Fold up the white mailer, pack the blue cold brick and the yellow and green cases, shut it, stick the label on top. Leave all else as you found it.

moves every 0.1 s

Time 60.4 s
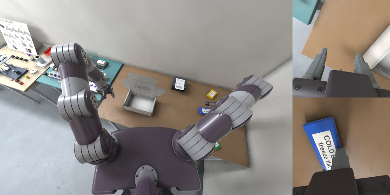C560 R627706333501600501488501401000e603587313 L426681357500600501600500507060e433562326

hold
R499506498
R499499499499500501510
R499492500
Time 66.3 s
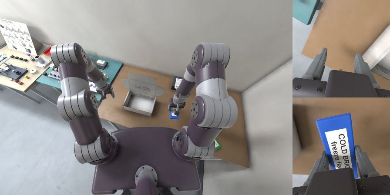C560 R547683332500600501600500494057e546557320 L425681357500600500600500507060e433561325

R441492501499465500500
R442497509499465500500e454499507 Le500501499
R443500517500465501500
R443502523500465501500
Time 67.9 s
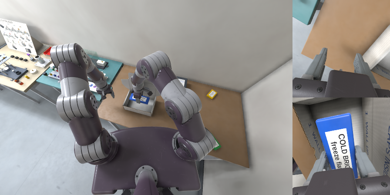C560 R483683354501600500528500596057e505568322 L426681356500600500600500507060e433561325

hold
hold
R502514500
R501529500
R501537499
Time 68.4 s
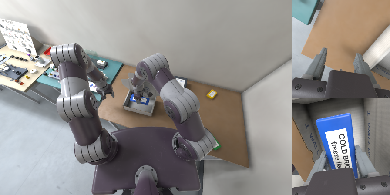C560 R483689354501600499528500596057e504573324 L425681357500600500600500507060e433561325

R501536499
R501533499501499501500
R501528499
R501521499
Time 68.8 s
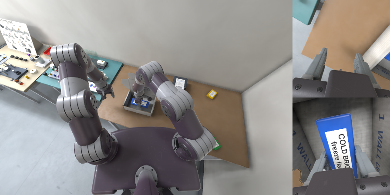C560 R484704354500600500527500596057e502585328 L426681356500600500600500507060e433561325

R501515499
R501507499
hold
hold
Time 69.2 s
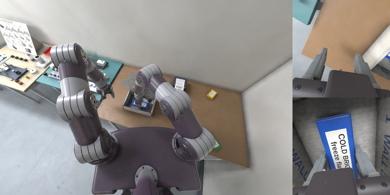C560 R484708354500600500527500596057e501588328 L426681356500600500600500507060e433561325

R501500499500500500510
R501500499500500500506
hold
hold
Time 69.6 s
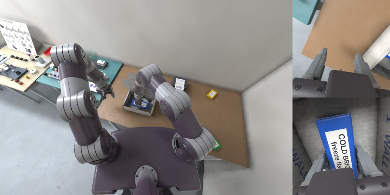C560 R484709354500600500527500596063e501589329 L426681356500600500600500507060e433561325

R501495499500500500509
R501489499
R500477499
R500462499
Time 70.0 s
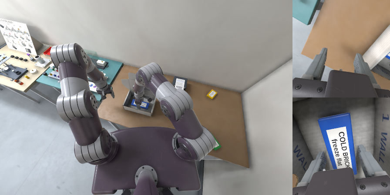C560 R484704354500600500527500596072e502584327 L426681356500600500600500507060e433561325

R500451499
R501448499
R501459499
R501479499
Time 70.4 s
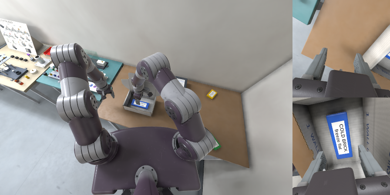C560 R483684354500600501527499596072e505569322 L426681357500600500600500507060e433561325

hold
hold
R526498492500513500500
R551496485500525500500
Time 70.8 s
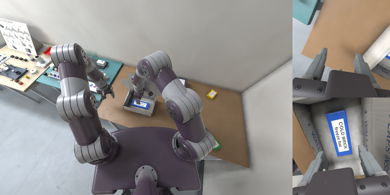C560 R488683353500600500534500594072e508566322 L426681356500600500600500507060e434561325

R562496482500529500500
R563496481500530500500
R562496482500530500500
R561497482500530499500
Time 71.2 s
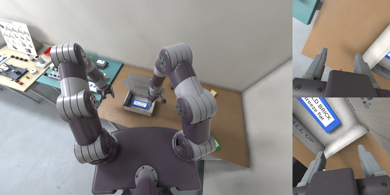C560 R510682347499600500566500575072e522559323 L425681357500600500600500507060e433561325

R561497482500530499500
R562497482500530499500
R562498487500529499500
R561500494501527499505
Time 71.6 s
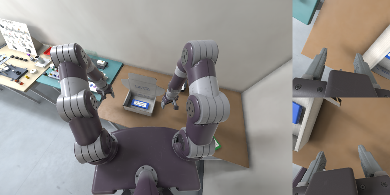C560 R539681340500600501594500535072e541556322 L425681357500600500600500507060e433561325

R560502505502524499500
R560505514504522499505
R560507520505520499500
R560508523505520499504
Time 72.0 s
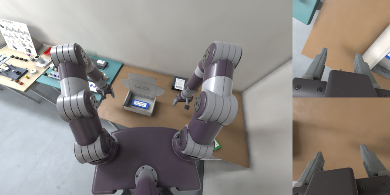C560 R564683345500600505600500503081e559559323 L425681357500600500600500507060e433561325

R561507523505520499500
R561507523505520499500
R561508523505519498500
R562508524505520497500
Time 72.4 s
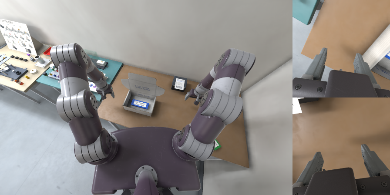C560 R586686354502599510597500477085e574566323 L425681357500600500600500507060e433561325

R561508524505520497500
R561508524504520497500
R561507523504520496500
R561507523505520496500
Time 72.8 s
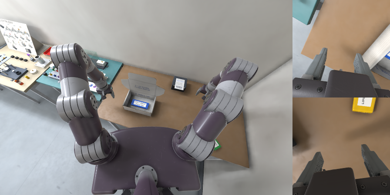C560 R615690366510598514585500447085e586577324 L425681356500600500600500507060e432561325

R561507524505520496500
R558507522504519496500
R536504513503512497500
R513500504
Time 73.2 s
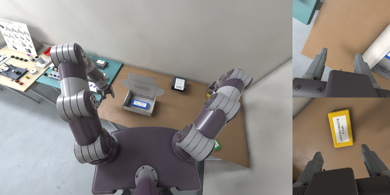C560 R636694374516597516569500428085e593591324 L425681356500600500600500507060e432561325

hold
hold
hold
hold
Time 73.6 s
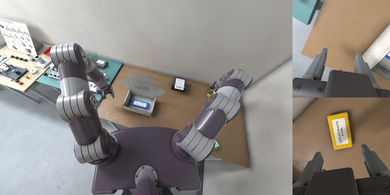C560 R637693374518597517569500428085e594591325 L425681356500600500600500507060e432561325

R507509506
R514519511
R515524511
R513523510
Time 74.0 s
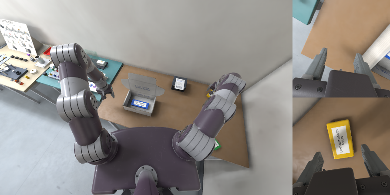C560 R641699377517597516569500428085e595603326 L425681356500600500600500507060e432561325

R508521506
R502517501
R499511499
R499506499
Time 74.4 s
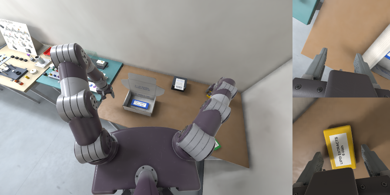C560 R644708379517597517569500428085e595614325 L425681356500600500600500507060e432561325

hold
hold
R499499499500500500460
R499499499500500500460
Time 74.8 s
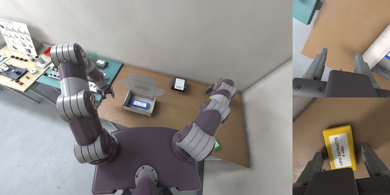C560 R644709380518597517569500428077e595616325 L425681356500600500600500507060e432561325

R499498499500500500460
R499498499500500500460
R499498499500500500490
R499499499500500500490
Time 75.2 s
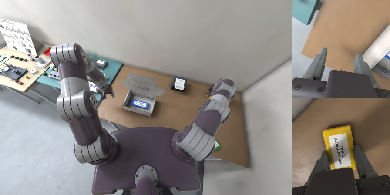C560 R644709380517597516569500428054e595616325 L425681356500600500600500507060e432561325

R499498499501500500490
hold
R499498499500500500500
hold
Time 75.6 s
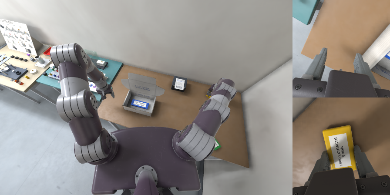C560 R644709380517597517569500428054e595616325 L425681356500600500600500507060e432561325

hold
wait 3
R498498498
hold
hold
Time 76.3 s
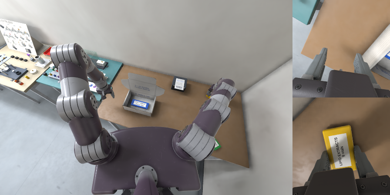C560 R643709379517597517569500428054e595615325 L425681356500600500600500507060e432561325

hold
R491478499500492500500
R480461498500484500500
R469462496500474500500
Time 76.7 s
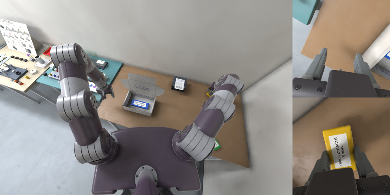C560 R638699379515597520580500439054e594603326 L425681356500600500600500507060e432561325

R460476495500466500500
R455482495500462501500
R454484495499461501500
R453483495499460501500e487471502 Le500501500
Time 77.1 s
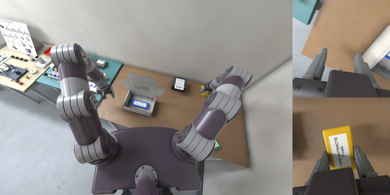C560 R620692378503597524600499490054e590587325 L425681356500600500600500507060e432561325

R452483495500461501500
R452483495500461501500
R452484495500461501500
R453484495500461501500
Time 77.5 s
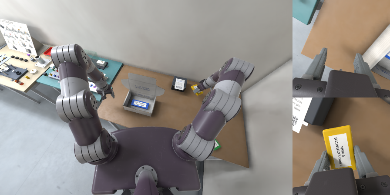C560 R600686376490597522589499545054e583577326 L425681356500600500600500507060e432562325

R453485494500461501500
R452486494500461501500
R452489495500461501500
R452494495499461501500
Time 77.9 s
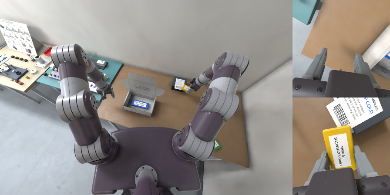C560 R580681374480597513550499586054e575571327 L425681356500600500600500507060e433562325

R453497495499461501500
R453498495500461501500
R456498495500463500500
R472499496500477500500
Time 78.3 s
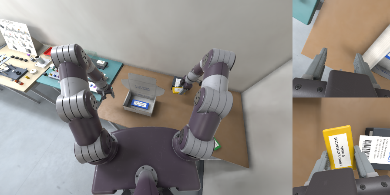C560 R564681373477597501504500600054e564570331 L425681356500600500600500507060e433562325

R490499498500492501500
hold
hold
hold
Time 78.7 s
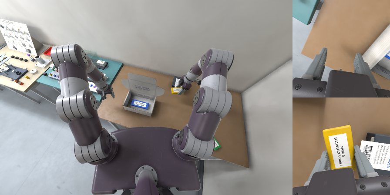C560 R561681372476597499496500600054e563570331 L425681356500600500600500507060e432562325

hold
R500500499
hold
hold
hold
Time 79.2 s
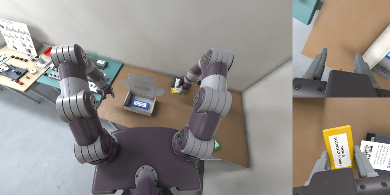C560 R561681372476597499496500600054e563571331 L425681356500600500600500507060e433562325

B499504496
B497514486
B495528471
B493542457
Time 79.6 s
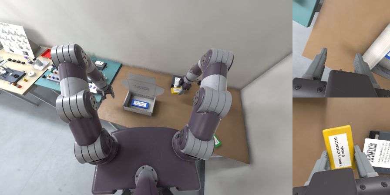C560 R560682372475597499496500600054e560571329 L424681356499600500600501507060e430562325

B491552447
B490558441
B490558441
B491553445
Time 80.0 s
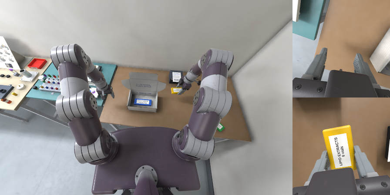C560 R561681373476597499497500600054e562571329 L425681357500600501600500507060e432562326

B493545453
B495533466
B496518481
hold
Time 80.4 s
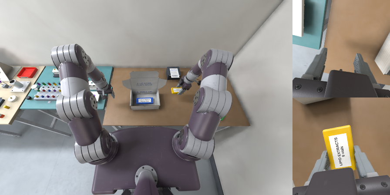C560 R562681373476597499497500600054e565571331 L426682357500600500600500507060e435562325

hold
hold
hold
hold
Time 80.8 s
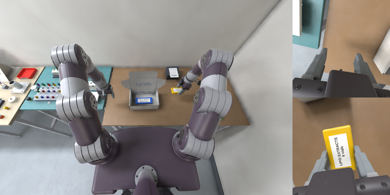C560 R561681372476597499497500600054e562571331 L425681356499600500600501507060e432562325

hold
hold
hold
R485499481
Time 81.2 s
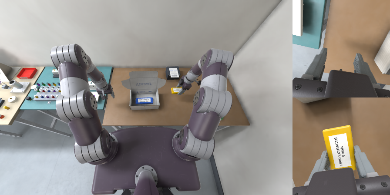C560 R561681372476597499497500600054e563571331 L425681356500600500600500507060e433562325

R469498463
R459497461
R455498470
R451501485
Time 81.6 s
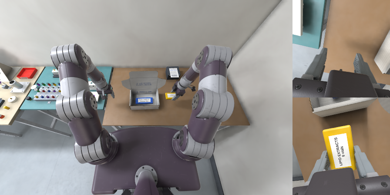C560 R546681359477597500497500600054e554563327 L425681357500600500600500507060e433562325

R447502498
R445502505
R443501507
R443500507
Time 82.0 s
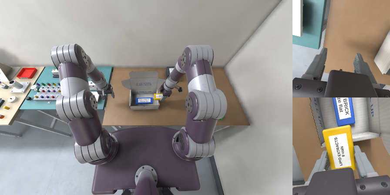C560 R523682359477597499497500600054e539564328 L425681356500600500600500507060e433562325

R442501507
R442501508
R446502508
R466500505
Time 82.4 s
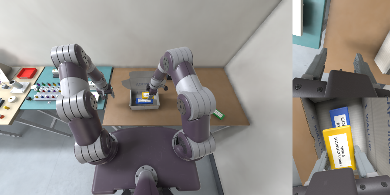C560 R499683362476597499497501600054e524568329 L425681356500600500600500507060e433562325

R487499501
hold
hold
R501499500
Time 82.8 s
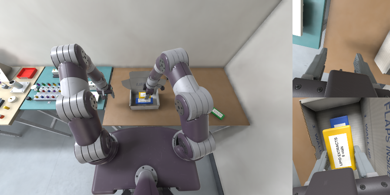C560 R495683363476597499497500600054e522568328 L425681356500600500600500507060e433562325

hold
R501499500
R501499500
hold
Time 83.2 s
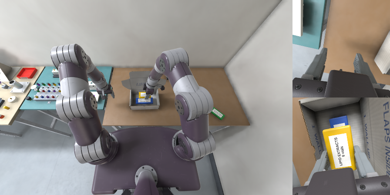C560 R495683363476597499497500600054e522569328 L425681356500600500600500507060e433562325

hold
R501499499
hold
R501506499
R501519499
R501528499
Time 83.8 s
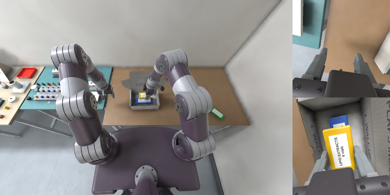C560 R495686363476597499496500600054e522572330 L425681357500600500600500507060e433562325

R500530499501500500500
R500527498
R500522499
R501518499
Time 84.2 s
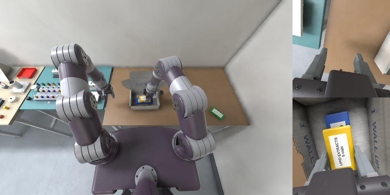C560 R495698363476597499496500600054e520582333 L425681356500600500600500507060e433562325

R501514499
R501509499
hold
hold
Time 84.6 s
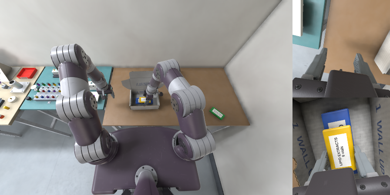C560 R495704363476597499496500600054e520586334 L425681356500600500600500507060e433562325

hold
hold
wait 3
R501498498500500500510
hold
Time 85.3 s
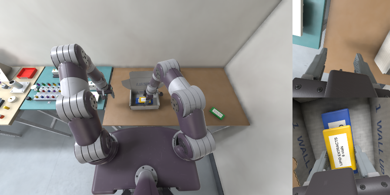C560 R495704363476597499496500600064e520585334 L425681356500600500600500507060e433562325

R501498499500500500505
R500497500
R500487499
R501470499
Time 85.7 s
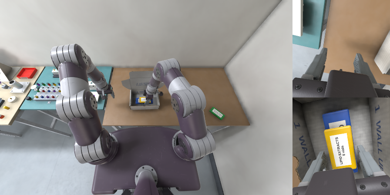C560 R495701363476597499496500600069e520583333 L425681356500600500600500507060e433562325

R501458498
R501454498
R501463499
R501482499
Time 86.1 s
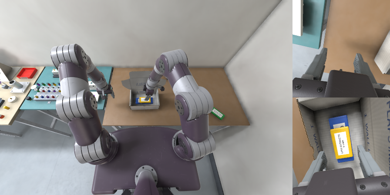C560 R495685363476597500497499600069e522569328 L425681356500600500600500507060e433562325

hold
hold
hold
hold
